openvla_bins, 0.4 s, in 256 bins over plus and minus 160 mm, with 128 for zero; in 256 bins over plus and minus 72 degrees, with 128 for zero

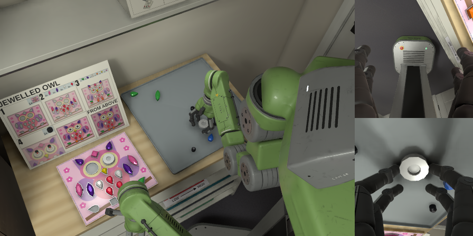R 101 29 1416, -17 65 74, 76 57 -32, 41, tips 18 -28 147, 18 30 147, -18 27 146, -18 -26 147. L -122 344 1067, -5 54 84, 11 -83 54, 126, tips 18 74 147, 18 -74 147, -18 -74 147, -18 74 147. Base. Camera 1224, 5 -54 -84

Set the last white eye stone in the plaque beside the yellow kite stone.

124 121 113 128 128 130 50 128 130 127 128 126 128 128 126 128 128 130 128 128 128 128 128 128 128 255 128 128 128 128 128 128 128 128 128 128 128 128 128 128 128
